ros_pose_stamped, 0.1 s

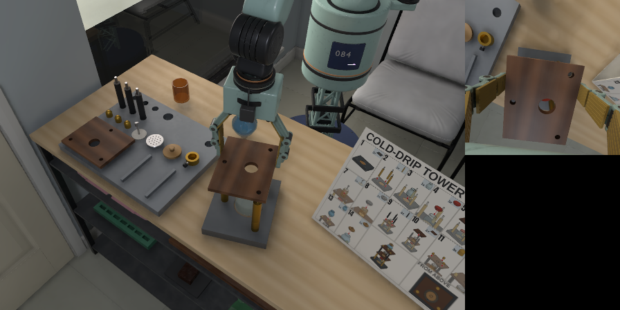R 788 -343 1015, 0 0 -100, 17 98 0, 143. Base. Camera 1480 -336 1774, -67 -5 -74, -8 100 1
pose: {position: {x: 0.7877, y: -0.3435, z: 1.0146}, orientation: {x: 0.087, y: 0.996, z: -0.001, w: 0.000}}
gripper: {position: 0.1430}
base: {forward: 0.0000, left: 0.0000, turn_left: 0.000}

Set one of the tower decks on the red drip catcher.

pose: {position: {x: 0.7876, y: -0.3434, z: 1.0008}, orientation: {x: 0.087, y: 0.996, z: -0.001, w: 0.001}}
gripper: {position: 0.1321}
base: {forward: 0.0001, left: 0.0001, turn_left: 0.000}
